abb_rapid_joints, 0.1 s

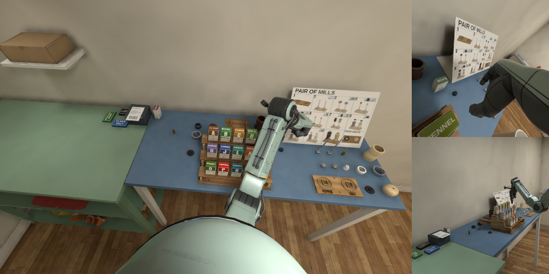R joints 23 32 99 -26 -95 29, 651 -323 199, 4 -9 -100, 46 -88 9, 42, tips 20 14 149, 19 97 150, 8 53 89, -13 49 80. Torso joints 693. Base. Head 5 50. Camera 107 6 808, 64 5 -77, 8 -100 0
MoveAbsJ [22.6,31.7,99.2,-25.9,-95.5,28.9], vmax, fine, tool0;
g_MoveTo 41.5;
Set_thumb [19.6,14.2,148.9];
Set_index [19.4,97.2,150.0];
Set_middle [8.1,52.5,89.3];
Set_ring [-13.5,48.6,79.8];
Set_torso [693.0];
Set_base [0.0,0.0,0.0];
Set_head [4.6,50.3];

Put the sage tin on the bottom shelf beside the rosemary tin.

MoveAbsJ [20.1,35.9,87.6,-29.9,-91.8,41.7], vmax, fine, tool0;
g_MoveTo 41.4;
Set_thumb [19.7,13.7,148.8];
Set_index [19.4,97.0,150.0];
Set_middle [8.1,52.8,89.0];
Set_ring [-13.5,48.5,79.1];
Set_base [-0.1,0.0,0.0];
